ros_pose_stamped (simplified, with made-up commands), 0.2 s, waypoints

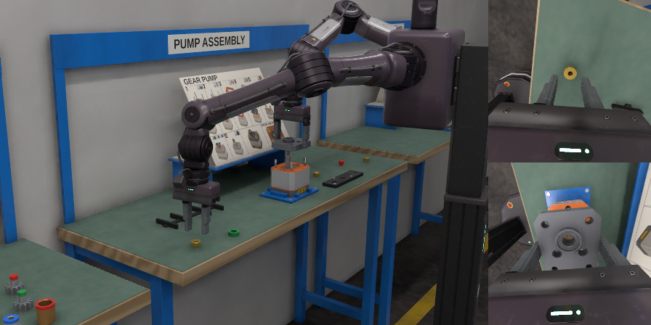R 426 77 1023, 0 0 -100, 98 -18 0, 92. L 463 595 903, 1 0 -100, 100 -1 1, 39. Base. Camera -281 1793 1444, 44 -86 -26, -89 -46 1
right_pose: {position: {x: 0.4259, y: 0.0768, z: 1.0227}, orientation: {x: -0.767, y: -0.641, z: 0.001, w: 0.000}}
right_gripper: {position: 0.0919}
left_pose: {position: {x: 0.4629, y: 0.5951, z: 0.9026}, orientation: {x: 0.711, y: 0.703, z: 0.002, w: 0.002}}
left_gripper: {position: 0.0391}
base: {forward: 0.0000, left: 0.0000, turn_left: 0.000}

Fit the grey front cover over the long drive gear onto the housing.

right_pose: {position: {x: 0.4262, y: 0.0769, z: 1.0243}, orientation: {x: -0.767, y: -0.641, z: 0.001, w: 0.000}}
right_gripper: {position: 0.0792}
left_pose: {position: {x: 0.4629, y: 0.5953, z: 0.9026}, orientation: {x: 0.711, y: 0.703, z: 0.002, w: 0.002}}
base: {forward: 0.0000, left: 0.0001, turn_left: 0.000}
